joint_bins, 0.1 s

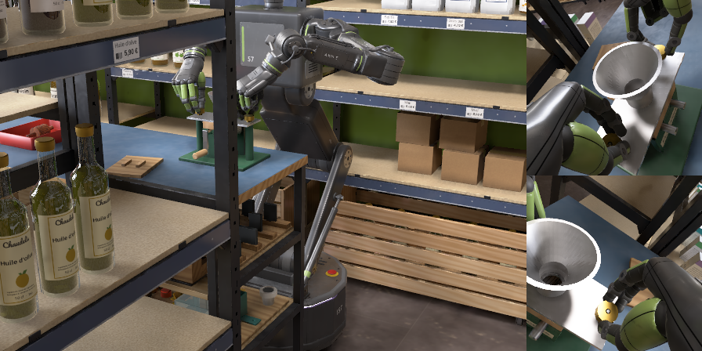R joints 93 22 -86 103 60 -76 82, 505 29 136, -2 19 -98, 99 11 0, 18, tips 16 31 124, 24 65 125, 6 62 125, -10 43 56, -22 42 51. L joints 76 55 -63 100 94 -69 5, 499 185 137, -14 -16 -98, -76 65 1, 9, tips 18 -35 123, 23 -54 123, 7 -64 125, -10 -43 56, -22 -42 51. Torso joints 366. Base. Camera 2108 1172 607, -82 -48 -32, -50 86 -1

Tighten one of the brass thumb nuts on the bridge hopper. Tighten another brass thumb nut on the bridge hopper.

128 128 128 128 128 128 128 8 127 127 128 128 128 128 128 128 128 128 128 128 128 128 128 128 128 128 128 128 128 128 40 128 130 128 128 126 129 127 125 128 128 128 128 128 128 128 128 128 128 128
